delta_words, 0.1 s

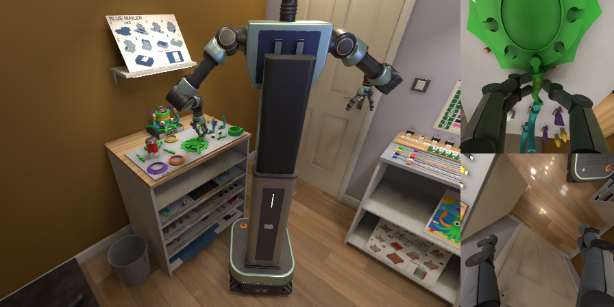R 834 547 1403, 0 100 0, -100 0 5, 126, tips 0 -75 146, 12 74 147, -12 74 147. L -185 712 1348, 5 99 14, -86 -3 51, 13, tips 0 15 145, 12 -15 146, -12 -14 146. Base. Camera 1625, 1 54 84, 100 -1 0

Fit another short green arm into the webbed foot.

R right 0 tipaway 0 L down 2 near 1 tipaway 0 close 13t500482491i500514494m500514494 B500500500
